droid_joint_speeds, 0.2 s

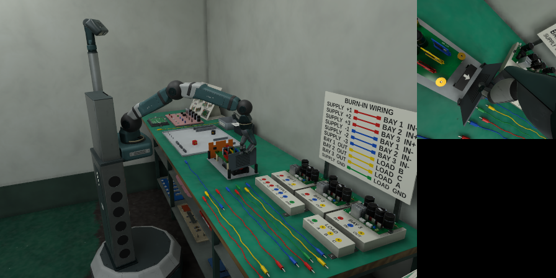R joints 50 51 57 67 -32, 460 -477 942, -52 12 -85, 80 -29 -53, 0, tips 36 62 111, 19 45 119, 5 35 74. Torso joints 581. Base. Camera -386 -1645 1527, 46 82 -33, 87 -50 -3

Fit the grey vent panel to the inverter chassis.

[-0.04, 0.10, 0.08, -0.18, 0.00, 1.00, 0.000, 0.000, 0.000, 0.000, 0.000, 0.000, 0.000, 0.000, 0.000, 0.000, 0.000, 0.000, 0.00]
